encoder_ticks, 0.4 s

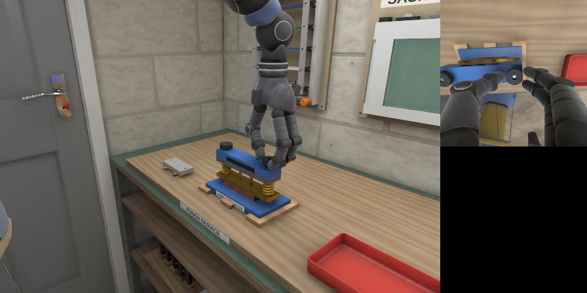R joints 136 11 -132 102 -51 38 -107, 748 1 925, -1 0 -100, 24 -97 0, 37, tips 0 -30 177, 15 29 179, -15 29 178. Torso joints 466. Camera 450 -556 1170, 29 90 -34, 95 -32 -2
3594,2174,548,3204,1468,2483,836,37,0,-30,177,15,29,179,-15,29,178,466

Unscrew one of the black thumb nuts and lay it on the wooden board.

3546,2205,624,3194,1371,2450,1346,37,0,-31,177,15,29,179,-15,29,178,467
